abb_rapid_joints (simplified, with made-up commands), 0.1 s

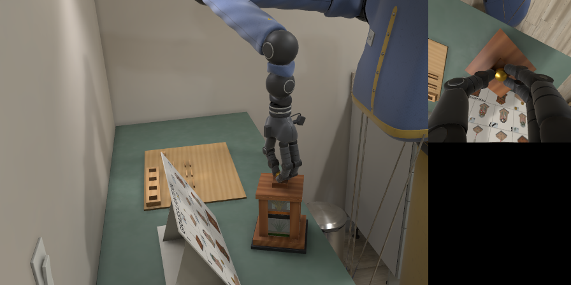R joints 100 2 -105 122 -72 0 94, 476 153 221, 0 0 -100, -41 91 0, 17, tips 0 -21 176, 15 19 178, -15 19 177. Torso joints 876. Base. Camera 707 1293 850, -4 -91 -41, -100 7 -6
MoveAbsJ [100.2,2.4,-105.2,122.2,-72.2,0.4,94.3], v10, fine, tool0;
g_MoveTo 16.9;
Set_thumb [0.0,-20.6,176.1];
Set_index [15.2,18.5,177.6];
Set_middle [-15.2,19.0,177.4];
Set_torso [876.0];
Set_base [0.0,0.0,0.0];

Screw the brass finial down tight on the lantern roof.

MoveAbsJ [99.4,2.9,-104.1,122.5,-73.2,0.0,117.8], v50, fine, tool0;
g_MoveTo 1.8;
Set_thumb [0.0,-11.9,172.7];
Set_index [15.2,13.6,175.9];
Set_middle [-15.2,14.6,175.7];
Set_torso [875.0];
